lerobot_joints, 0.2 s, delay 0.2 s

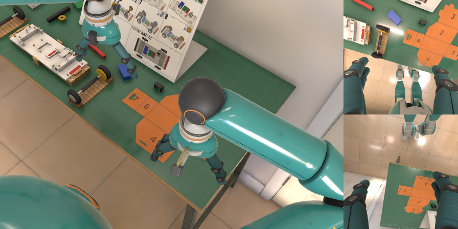R joints 100 72 -39 137 115 -107 2, 326 -179 200, 0 0 -100, 0 100 0, 126, tips 0 -75 146, 12 74 147, -12 74 147. L joints 122 59 -74 98 -74 96 -23, 499 113 200, 0 0 -100, 0 -100 0, 126, tips 0 75 145, 12 -74 147, -12 -74 147. Torso joints 400. Base. Camera 13 -244 869, 52 18 -84, 40 -92 5
{"right_j1.pos": 99.7, "right_j2.pos": 72.1, "right_j3.pos": -38.8, "right_j4.pos": 136.6, "right_j5.pos": 115.0, "right_j6.pos": -106.6, "right_j7.pos": 2.4, "right_grip.pos": 100, "right_thumb_x.pos": 0.0, "right_thumb_y.pos": -74.9, "right_thumb_z.pos": 145.6, "right_index_x.pos": 11.5, "right_index_y.pos": 73.6, "right_index_z.pos": 146.7, "right_middle_x.pos": -11.5, "right_middle_y.pos": 73.6, "right_middle_z.pos": 146.7, "left_j1.pos": 122.2, "left_j2.pos": 58.7, "left_j3.pos": -74.4, "left_j4.pos": 97.7, "left_j5.pos": -73.7, "left_j6.pos": 95.7, "left_j7.pos": -22.6, "left_grip.pos": 100, "left_thumb_x.pos": 0.0, "left_thumb_y.pos": 75.1, "left_thumb_z.pos": 145.4, "left_index_x.pos": 11.5, "left_index_y.pos": -74.1, "left_index_z.pos": 146.5, "left_middle_x.pos": -11.5, "left_middle_y.pos": -74.1, "left_middle_z.pos": 146.5, "t1.pos": 400.2, "forward.pos": 0.0, "left.pos": 0.0, "turn_left.pos": 0.0}

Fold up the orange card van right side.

{"right_j1.pos": 99.7, "right_j2.pos": 72.1, "right_j3.pos": -38.8, "right_j4.pos": 136.6, "right_j5.pos": 115.0, "right_j6.pos": -106.6, "right_j7.pos": 2.4, "right_grip.pos": 100, "right_thumb_x.pos": 0.0, "right_thumb_y.pos": -74.9, "right_thumb_z.pos": 145.6, "right_index_x.pos": 11.5, "right_index_y.pos": 73.6, "right_index_z.pos": 146.8, "right_middle_x.pos": -11.5, "right_middle_y.pos": 73.6, "right_middle_z.pos": 146.8, "left_j1.pos": 122.2, "left_j2.pos": 58.7, "left_j3.pos": -74.4, "left_j4.pos": 97.7, "left_j5.pos": -73.7, "left_j6.pos": 95.7, "left_j7.pos": -22.6, "left_grip.pos": 85, "left_thumb_x.pos": 0.0, "left_thumb_y.pos": 75.1, "left_thumb_z.pos": 145.4, "left_index_x.pos": 11.5, "left_index_y.pos": -47.5, "left_index_z.pos": 152.0, "left_middle_x.pos": -11.5, "left_middle_y.pos": -47.5, "left_middle_z.pos": 152.0, "t1.pos": 400.2, "forward.pos": 0.1, "left.pos": -0.2, "turn_left.pos": 0.0}
